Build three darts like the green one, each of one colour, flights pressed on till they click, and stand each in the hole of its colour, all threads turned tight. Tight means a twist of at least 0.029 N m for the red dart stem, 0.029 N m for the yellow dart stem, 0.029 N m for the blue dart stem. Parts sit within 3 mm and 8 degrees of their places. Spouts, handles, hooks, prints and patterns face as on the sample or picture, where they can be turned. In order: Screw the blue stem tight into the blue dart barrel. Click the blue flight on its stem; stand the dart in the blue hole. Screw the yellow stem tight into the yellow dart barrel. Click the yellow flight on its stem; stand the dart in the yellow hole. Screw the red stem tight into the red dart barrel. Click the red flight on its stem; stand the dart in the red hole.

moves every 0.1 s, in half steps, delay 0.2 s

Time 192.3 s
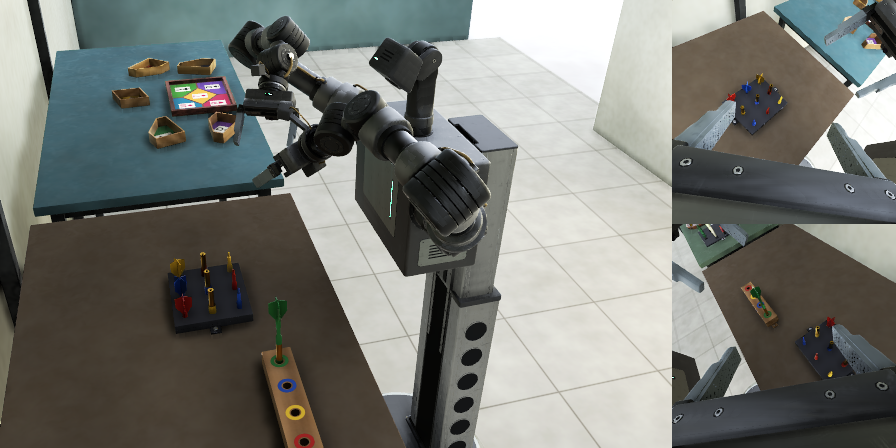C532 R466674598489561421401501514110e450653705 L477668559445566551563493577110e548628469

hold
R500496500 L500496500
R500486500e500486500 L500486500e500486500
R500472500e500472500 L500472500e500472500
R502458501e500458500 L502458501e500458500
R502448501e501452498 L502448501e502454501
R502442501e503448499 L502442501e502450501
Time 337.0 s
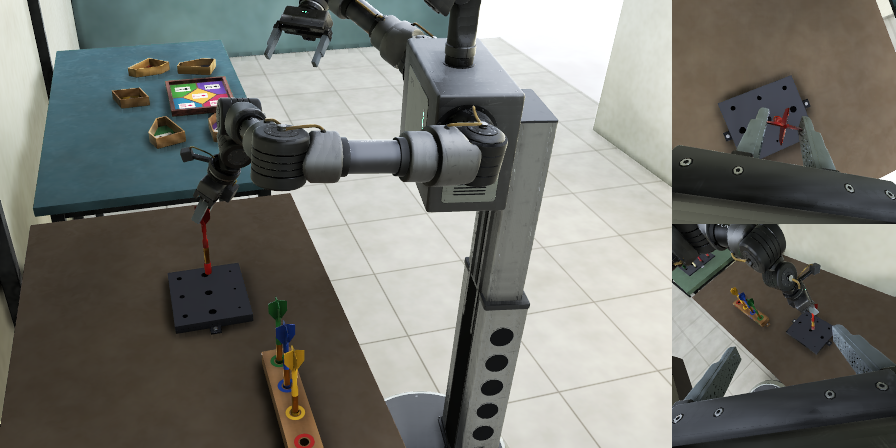C532 R480637631468561427409501541110e498620738 L433711577456589513528500596036e484639513

L550496378499482497500e552484403
L550498378498482499500e556474411
L551500376499480497500e563478410
L553502375499480497500e569494413
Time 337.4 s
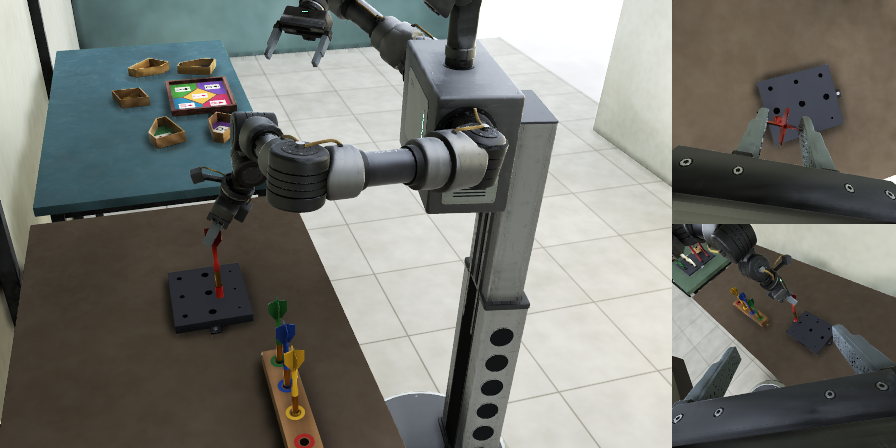C532 R480636631468561427409501541110e498620738 L441711556456589509518499598036e491637497

L552500377499482497500e574502415
L552500378498482499500e581506416
L552498378498482499500e588506419
L552500377498482499500e595510423
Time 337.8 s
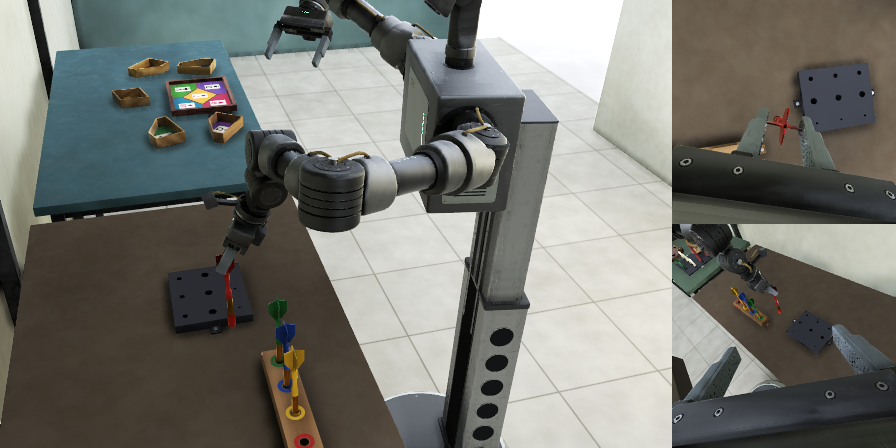C532 R480637631468561427409501541110e498620738 L451711532456590503506500600036e505635479

L553500379498482499500e598512431
L553500379497480501500e605512434
L555500380497480501500
L558500379499482502500
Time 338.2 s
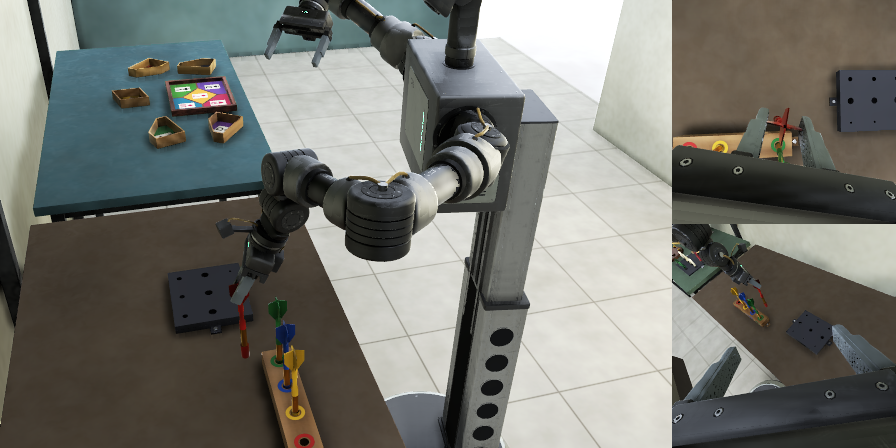C532 R480637631468561427409501541110e498620738 L463711505456590496491501600036e528637461

L561498383499482502500
L564500384499482502500
L568500390499482502500
L573500408500486500500
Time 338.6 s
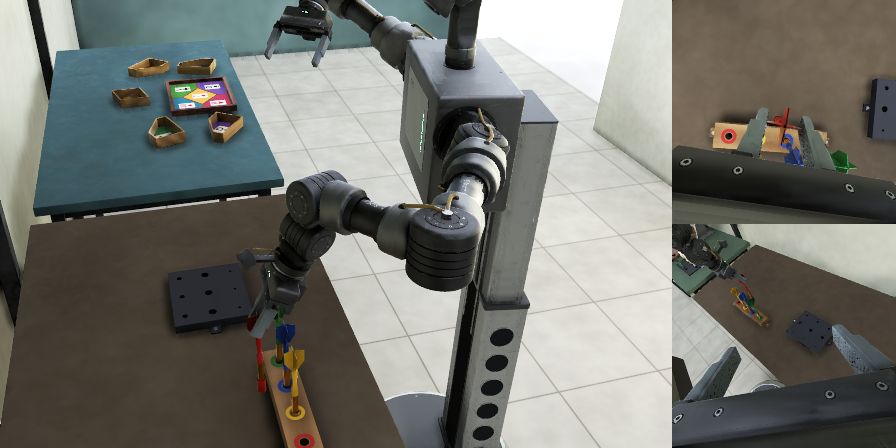C532 R480637631468561427409501541110e498620738 L475711482456589490479501598036e552643451

L578502426500490500500
L573512448500494500500
L561524464
L535530481500498500500
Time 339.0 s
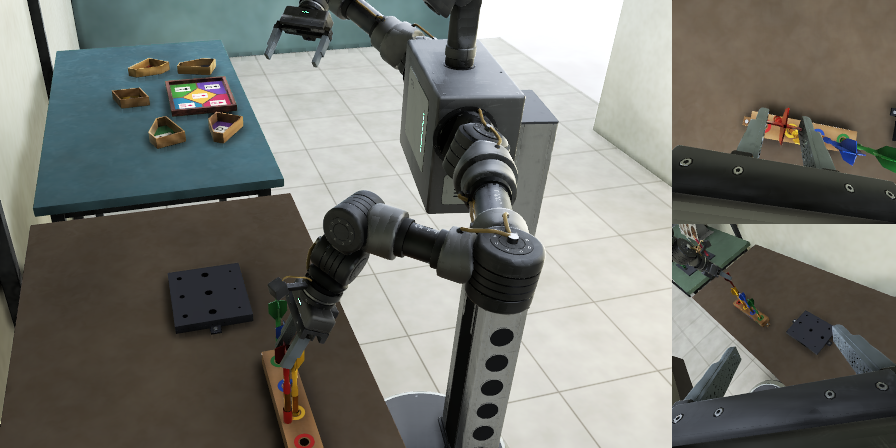C532 R480637631468561427409501541110e498620738 L487711467457589487472501596036e568647449

L514528493
L501518498
hold
hold
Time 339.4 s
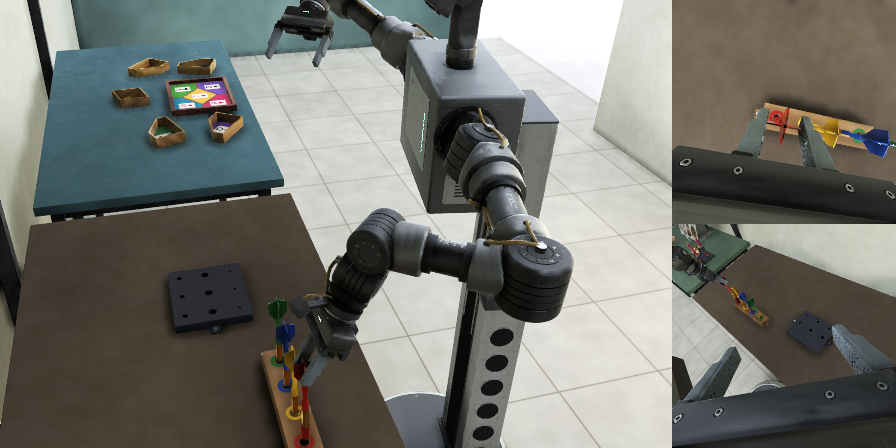C532 R480637631468561427409501541110e498620738 L494717464457589486471500596036e579651449

hold
L502500501
hold
hold
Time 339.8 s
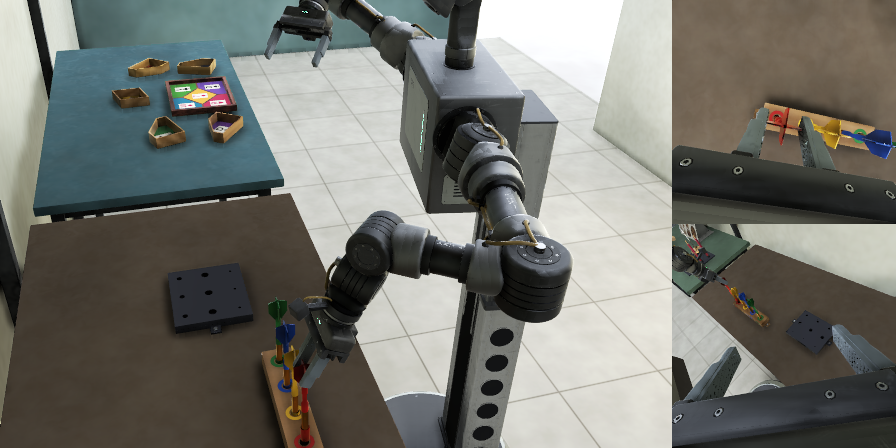C532 R480637631468561427409501541110e498620738 L494717464457589486471500596036e579651449

hold
hold
L500502500
L498506499
L498510499
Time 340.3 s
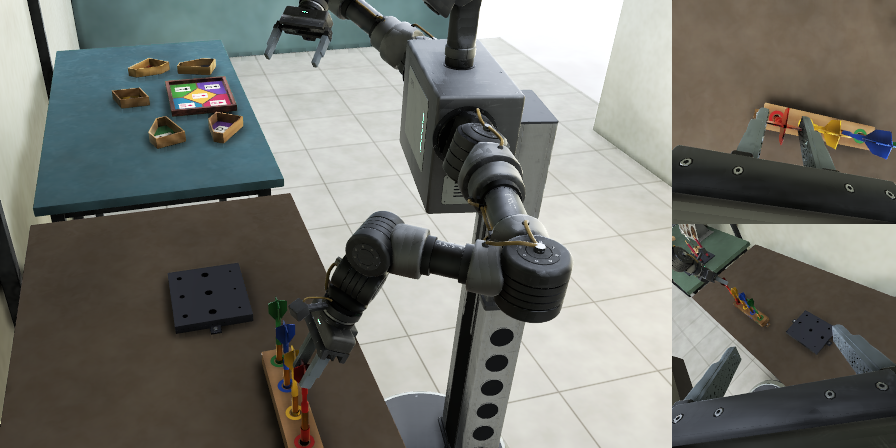C532 R480637631468561427409501541110e498620738 L494717464457589486471500596036e579651449

L498512499
L500512500
L502512501
L502512501
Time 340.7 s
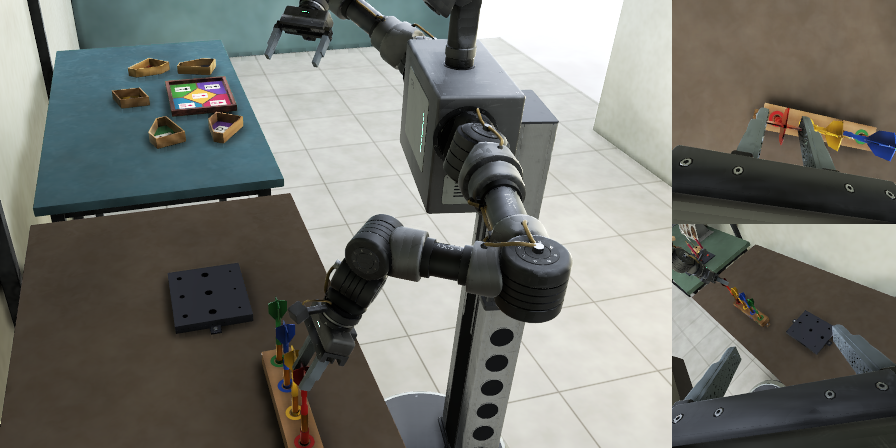C532 R480637631468561427409501541110e498620738 L493719463457589486471500596036e579651449

L502512501
L500512500
L500512500
L500512500
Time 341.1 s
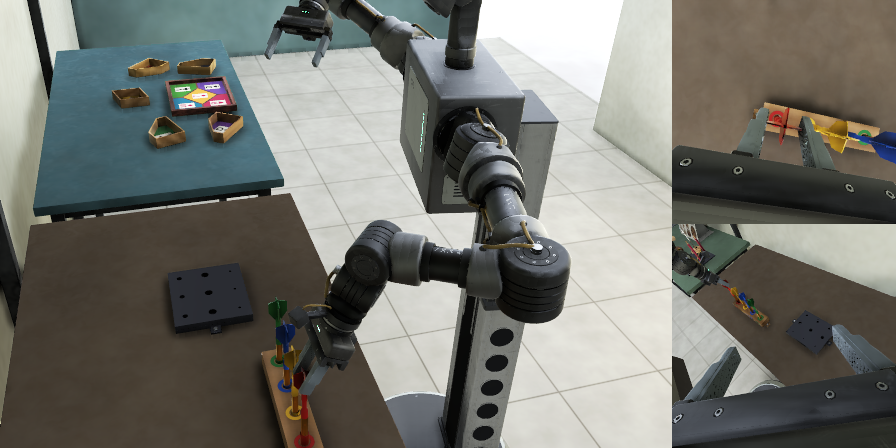C532 R480637631468561427409501541110e498620738 L494721463457589486471500596036e579651449

L500512500
L500512500
L499510502
hold
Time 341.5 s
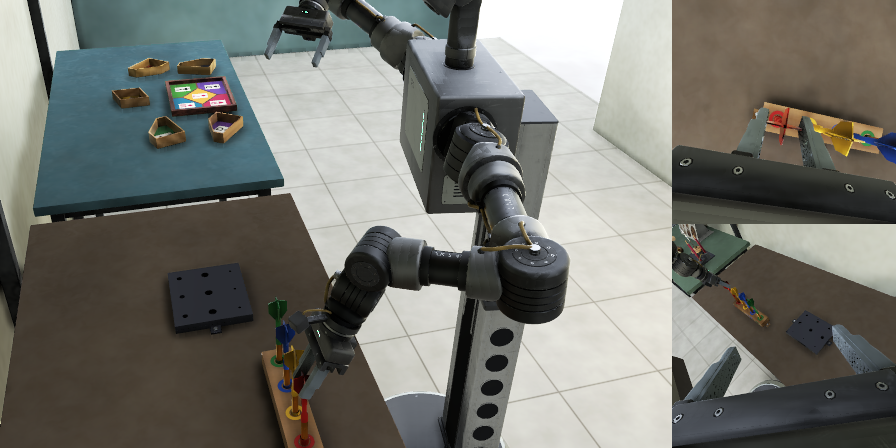C532 R480637631468561427409501541110e498620738 L494724463457589486471500596036e578652449

hold
hold
L500500500499500502516
hold
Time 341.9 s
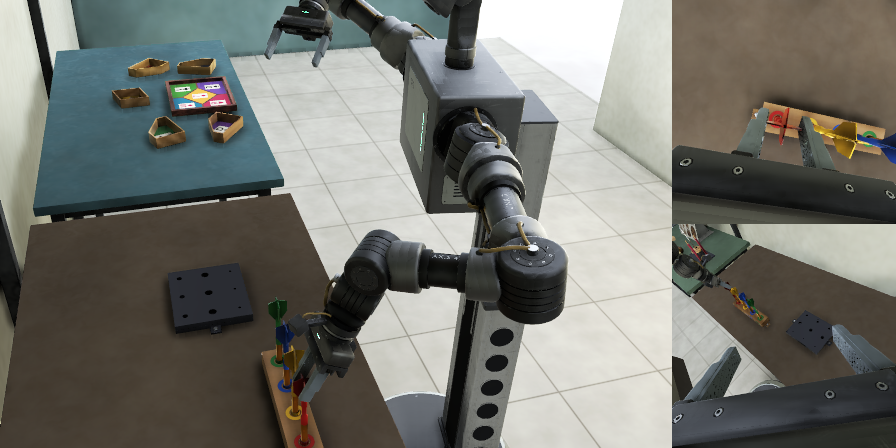C532 R480637631468561427409501541110e498620738 L493725463457589486471500596036e578652449

L502500501500500500500
hold
L500492500
L500476500
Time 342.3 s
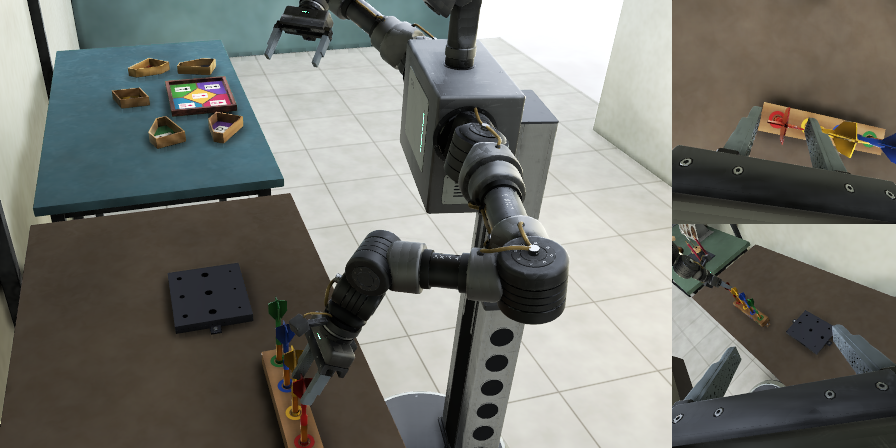C532 R480637631468561427409501541110e498620738 L494725464456589486471501596052e579652449

L500452500
L500428500
L502426501
L502446501
